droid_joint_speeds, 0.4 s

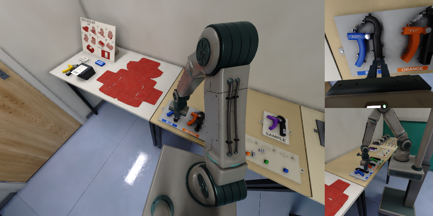R joints -29 33 1 129 -5 18 45, 395 189 869, 1 -1 -100, -19 -98 0, 11. Torso joints 565. Base. Camera -9 170 1563, 53 16 -84, 29 -96 0

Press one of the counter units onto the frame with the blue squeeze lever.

[0.00, 0.02, 0.00, 0.00, 0.00, -0.02, 0.00, 1.00, 0.000, 0.000, 0.000, 0.000]
